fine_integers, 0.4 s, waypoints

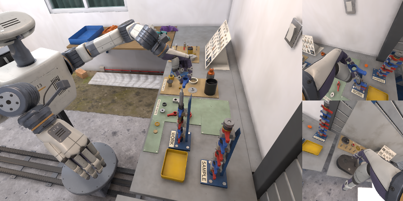R 588 -212 404, 0 0 -100, 100 0 0, 96, tips 15 -12 123, 21 106 124, 4 106 125, -13 107 122, -28 104 102. L 712 241 406, 41 -28 -87, -57 -82 0, 12, tips 15 -27 124, 15 -64 125, 7 -43 64, -10 -41 57, -22 -41 52. Camera 906 -331 833, -41 62 -67, 87 48 -9
58815,-21171,40373,-22216,-22209,-19,9600,1495,-1203,12306,2111,10564,12424,395,10632,12533,-1254,10668,12163,-2814,10436,10223,71239,24103,40617,27644,-8639,7356,1196,1486,-2687,12432,1498,-6423,12548,669,-4343,6417,-971,-4071,5719,-2170,-4070,5213

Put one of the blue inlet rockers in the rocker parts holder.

58867,-21073,40392,-22216,-22214,-7,9600,1492,-1201,12307,2112,10562,12425,393,10631,12533,-1256,10666,12164,-2815,10434,10224,73527,32120,35839,27638,-8615,7382,0,1726,-4613,11907,1803,-4526,11935,669,-4442,6283,-969,-4275,5594,-2173,-4177,5091
